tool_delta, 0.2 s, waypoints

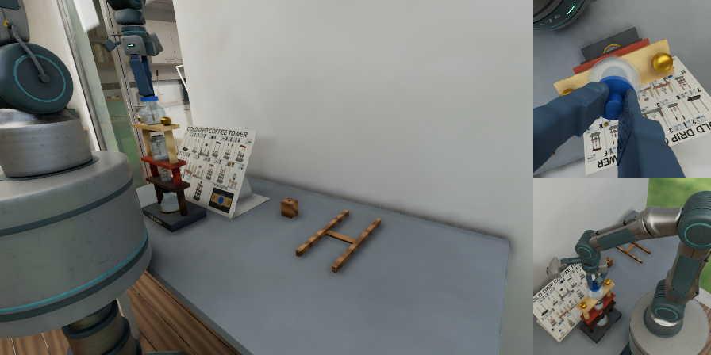R -357 10 850, -1 100 6, -16 -6 99, 16. Base. Camera 423, -3 34 94, 100 7 0

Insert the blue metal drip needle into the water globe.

R500501500500500500514 B500500500
